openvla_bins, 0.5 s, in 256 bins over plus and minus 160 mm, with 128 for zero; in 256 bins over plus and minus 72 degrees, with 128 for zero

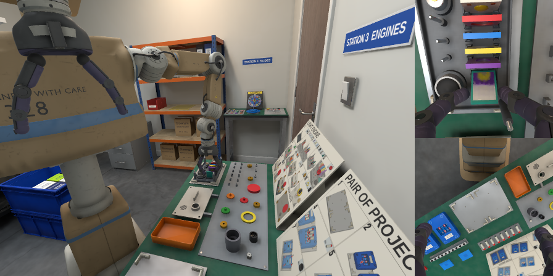R -223 -40 325, 6 94 34, 75 -27 60, 126, tips 0 -74 146, 0 74 147. L 11 167 906, 7 94 34, 96 3 -28, 36, tips 0 26 146, 0 -26 147. Base. Camera 1287, -7 -94 -34

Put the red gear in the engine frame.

128 128 128 128 128 128 255 128 128 128 128 128 128 127 116 124 128 128 128 75 128 129 128 128 128 128 128 128 128
